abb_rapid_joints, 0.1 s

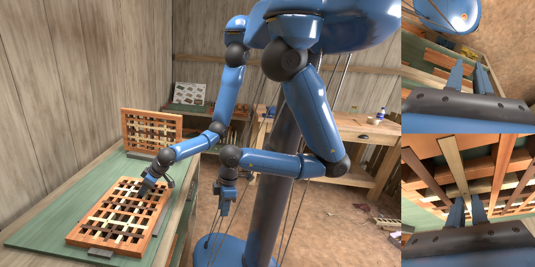R joints -38 7 82 -26 -72 58, 504 -1 877, 49 -14 -86, 27 96 -1, 18. L joints -9 -42 138 0 -95 9, 183 198 942, 0 0 -100, 0 100 0, 24. Torso joints 800. Base. Camera 361 742 1472, -13 -91 -38, -99 12 6
T_ROB_R: MoveAbsJ [-38.0,7.3,82.2,-25.7,-72.2,57.8], vmax, fine, tool0;
T_ROB_R: g_MoveTo 18.2;
T_ROB_L: MoveAbsJ [-9.5,-42.2,137.8,0.1,-95.5,9.4], vmax, fine, tool0;
T_ROB_L: g_MoveTo 23.9;
Set_torso [800.3];
Set_base [0.0,0.0,0.0];

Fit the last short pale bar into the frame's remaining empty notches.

T_ROB_R: MoveAbsJ [-37.8,7.3,82.3,-25.3,-72.4,57.5], vmax, fine, tool0;
T_ROB_R: g_MoveTo 23.7;
T_ROB_L: MoveAbsJ [-9.6,-42.3,137.9,0.1,-95.4,9.6], vmax, fine, tool0;
Set_base [-0.1,0.1,0.0];
